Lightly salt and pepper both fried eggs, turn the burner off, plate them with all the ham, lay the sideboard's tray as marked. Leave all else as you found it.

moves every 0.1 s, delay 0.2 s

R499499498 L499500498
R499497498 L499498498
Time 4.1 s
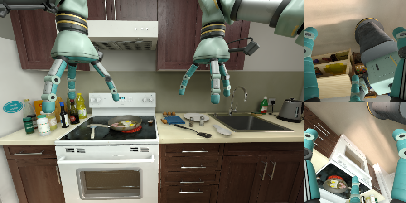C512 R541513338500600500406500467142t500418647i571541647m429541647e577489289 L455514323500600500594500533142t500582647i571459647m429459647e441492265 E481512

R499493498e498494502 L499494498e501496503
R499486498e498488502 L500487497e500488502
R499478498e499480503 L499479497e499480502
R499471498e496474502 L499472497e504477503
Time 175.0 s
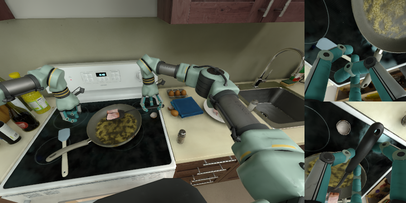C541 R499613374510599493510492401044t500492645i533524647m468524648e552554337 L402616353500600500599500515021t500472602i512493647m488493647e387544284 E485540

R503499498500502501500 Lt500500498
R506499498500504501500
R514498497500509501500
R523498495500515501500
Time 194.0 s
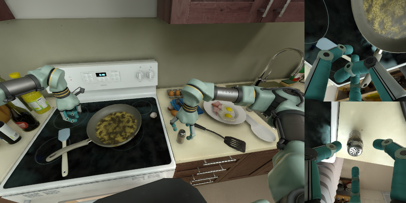C541 R539624340500600500599500484070t500462646i539523647m461523646e606563319 L402616353500600500599500515021t500472602i512493647m488493647e387544285 E485540

R499525499
R500519498
R500512499
R500506499
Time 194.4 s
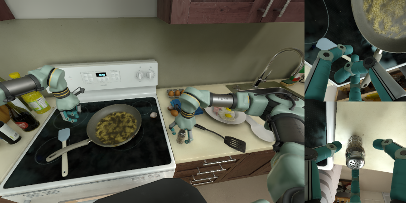C541 R538633340500600500599500484070t500462646i539523647m461523646e605568319 L402616353500600500599500515021t500472601i512493647m488493647e387544285 E485540

R499502499 Lt500500501
Lt500500502
hold
hold
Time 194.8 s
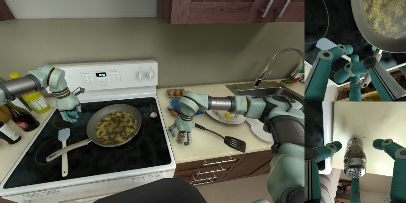C541 R539637341500600500599500484070t500462646i539523647m461523646e605570319 L402616353500600500599500515021t500472601i512493647m488493647e387544285 E485540

Rt500504500i497497500m503498500
Rt500512500i490494500m510494500 Lt500500498
Ri490494500m510494500
Rt500512500i489494500m510494500
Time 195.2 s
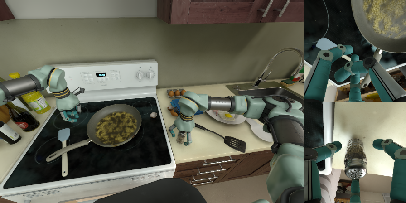C541 R538637340500600500599500484069t500463646i539523647m462522646e605570319 L402616353500600500599500515021t500472603i512493647m488493647e387544285 E485540

Rt500510500i489494500m510494500
Rt500505500i489494500m510494500 Lt500500501
Rt500497500i489494500m510494500
Rt500503498i497498498m503498498 Lt500500502
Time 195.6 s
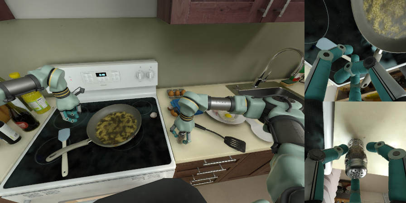C541 R538637340500600500599500484040t500477647i527516647m473515647e605570319 L402616353500600500599500515021t500472601i512493647m488493647e387544285 E485540

Rt500511496i491495495m510495495
Rt500516494i484492491m516492491
Rt500511496i487493494m513493494
Rt500509496i487493494 Lt500500498
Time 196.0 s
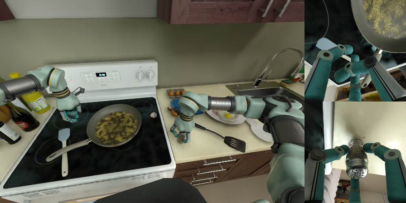C541 R538637340500600500599500484034t500479646i523512647m476513647e605570319 L402616353500600500599500515021t500472602i512493647m488493647e387544285 E485540

hold
hold
R500496499 L497498493500496500500t500530538i503498500m496498500
R500492499 L493498487500491500500t500546544i510494500m489494500
R501485498 L484498474500482500500t500554536i517490500m482490500
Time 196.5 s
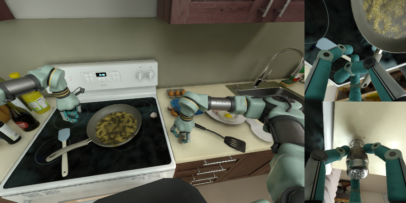C541 R538637340500600500599500484032t500480646i523513646m477513646e605570319 L402616353500600500599500515021t500472601i512493647m488493647e387544285 E485540

R504477498 L476498462500474500500t500538513i516491500m484491500e470503469
R511469497i486494494 L468498449500464500500t500523504i511494500
R519462496 L463497441500458500500
R530457495t500511495i484493493m515492493 L461497437500455500500
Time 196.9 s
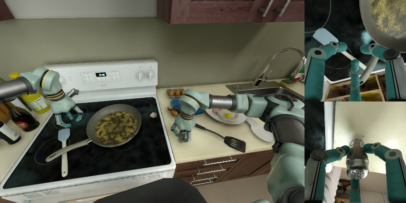C541 R539633340500600500599500484032t500480646i523513646m477513646e605568319 L398616347500600500595500531040t500525645i525485647m474485647e380544278 E485540

R540456495t500512495i483492492m517491492 L461497435500454500500
R548457494t500514494i481491491m519490491 L461498435499453500500
R552459494 L461498437499454500500
R550463494 L464498441499457500500
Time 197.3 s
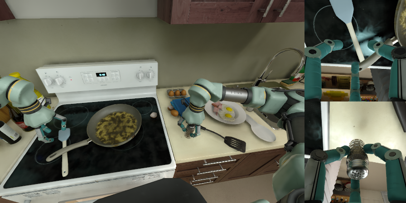C541 R546622340500600500599500484032t500480646i522513646m477513646e614560314 L387615330500600500574500568055t500536647i531482647m469482647e367545259 E485540

R545468495m519490491 L468498448500462500500
R533476496 L476498461500471500500
R523484497 L484498473500481500500
R512491498 L492499486499490500500
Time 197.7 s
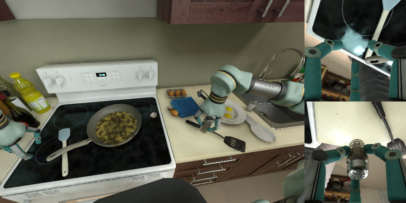C540 R564608338500600501599500484032t500481646i522513646m477513646e624554302 L373615308500600500525500597055t500536647i531482647m469482647e358547239 E485540

hold
L499499498
hold
Rm520491491
